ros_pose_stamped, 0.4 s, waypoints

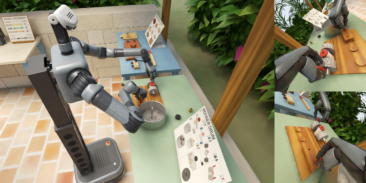R 458 -32 80, 0 0 -100, 95 31 0, 2, tips 18 35 122, 24 51 123, 6 55 124, -13 40 63. L 636 154 102, 4 -5 -100, -20 98 -6, 27, tips 17 -25 123, 26 -69 124, 6 -69 124, -13 -40 67. Base. Camera 84 -892 1011, 28 68 -67, 92 -39 -2
right_pose: {position: {x: 0.4583, y: -0.0316, z: 0.0800}, orientation: {x: -0.585, y: -0.811, z: -0.001, w: 0.001}}
right_gripper: {position: 0.0019}
right_thumb: {thumb_x: 0.0180, thumb_y: 0.0349, thumb_z: 0.1225}
right_index: {index_x: 0.0239, index_y: 0.0512, index_z: 0.1231}
right_middle: {middle_x: 0.0056, middle_y: 0.0553, middle_z: 0.1244}
right_ring: {ring_x: -0.0132, ring_y: 0.0404, ring_z: 0.0635}
left_pose: {position: {x: 0.6356, y: 0.1543, z: 0.1024}, orientation: {x: -0.099, y: 0.995, z: -0.027, w: 0.017}}
left_gripper: {position: 0.0275}
left_thumb: {thumb_x: 0.0170, thumb_y: -0.0250, thumb_z: 0.1229}
left_index: {index_x: 0.0255, index_y: -0.0688, index_z: 0.1244}
left_middle: {middle_x: 0.0056, middle_y: -0.0691, middle_z: 0.1242}
left_ring: {ring_x: -0.0131, ring_y: -0.0400, ring_z: 0.0665}
base: {forward: 0.0000, left: 0.0000, turn_left: 0.000}

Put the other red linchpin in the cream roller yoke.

right_pose: {position: {x: 0.4669, y: -0.0281, z: 0.1207}, orientation: {x: -0.567, y: -0.824, z: -0.002, w: -0.001}}
right_gripper: {position: 0.0000}
right_thumb: {thumb_x: 0.0179, thumb_y: 0.0436, thumb_z: 0.1196}
right_index: {index_x: 0.0239, index_y: 0.0486, index_z: 0.1223}
right_middle: {middle_x: 0.0056, middle_y: 0.0483, middle_z: 0.1214}
right_ring: {ring_x: -0.0132, ring_y: 0.0404, ring_z: 0.0594}
left_pose: {position: {x: 0.6355, y: 0.1544, z: 0.1025}, orientation: {x: -0.099, y: 0.995, z: -0.027, w: 0.017}}
left_thumb: {thumb_x: 0.0171, thumb_y: -0.0250, thumb_z: 0.1229}
left_index: {index_x: 0.0250, index_y: -0.0689, index_z: 0.1243}
left_middle: {middle_x: 0.0056, middle_y: -0.0693, middle_z: 0.1242}
left_ring: {ring_x: -0.0132, ring_y: -0.0402, ring_z: 0.0663}
